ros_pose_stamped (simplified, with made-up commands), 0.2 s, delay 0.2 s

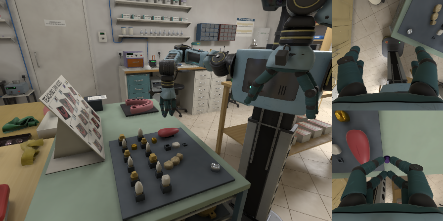R 322 -358 92, 0 1 -100, -41 -91 0, 9, tips 19 -13 131, 19 12 131, -19 5 131, -19 -8 131. L 397 106 280, 0 0 -100, 0 -100 0, 112, tips 19 66 131, 19 -66 131, -19 -66 131, -19 66 131. Base. Camera 868 197 418, -64 -67 -37, -72 69 0
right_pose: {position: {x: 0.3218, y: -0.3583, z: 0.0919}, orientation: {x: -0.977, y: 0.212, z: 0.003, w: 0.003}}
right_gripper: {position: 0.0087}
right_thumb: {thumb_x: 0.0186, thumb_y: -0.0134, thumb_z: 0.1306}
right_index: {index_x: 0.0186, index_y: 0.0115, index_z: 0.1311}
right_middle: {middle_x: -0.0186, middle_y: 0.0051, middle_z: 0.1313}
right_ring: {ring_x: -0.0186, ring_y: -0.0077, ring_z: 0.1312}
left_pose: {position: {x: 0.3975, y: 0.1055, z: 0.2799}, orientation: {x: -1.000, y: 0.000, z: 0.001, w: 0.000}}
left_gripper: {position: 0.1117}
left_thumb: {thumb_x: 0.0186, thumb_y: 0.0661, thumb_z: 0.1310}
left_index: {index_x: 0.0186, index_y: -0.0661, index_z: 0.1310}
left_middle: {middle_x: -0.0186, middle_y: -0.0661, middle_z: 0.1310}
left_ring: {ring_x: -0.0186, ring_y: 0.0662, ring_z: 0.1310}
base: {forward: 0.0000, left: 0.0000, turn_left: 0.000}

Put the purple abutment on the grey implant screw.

right_pose: {position: {x: 0.2958, y: -0.4713, z: 0.0927}, orientation: {x: -0.971, y: 0.240, z: 0.003, w: 0.000}}
right_gripper: {position: 0.0000}
right_thumb: {thumb_x: 0.0186, thumb_y: -0.0111, thumb_z: 0.1297}
right_index: {index_x: 0.0186, index_y: 0.0074, index_z: 0.1296}
right_middle: {middle_x: -0.0186, middle_y: 0.0009, middle_z: 0.1294}
right_ring: {ring_x: -0.0186, ring_y: -0.0032, ring_z: 0.1295}
left_pose: {position: {x: 0.3976, y: 0.1056, z: 0.2799}, orientation: {x: -1.000, y: 0.000, z: 0.000, w: 0.001}}
base: {forward: 0.0001, left: 0.0000, turn_left: 0.000}
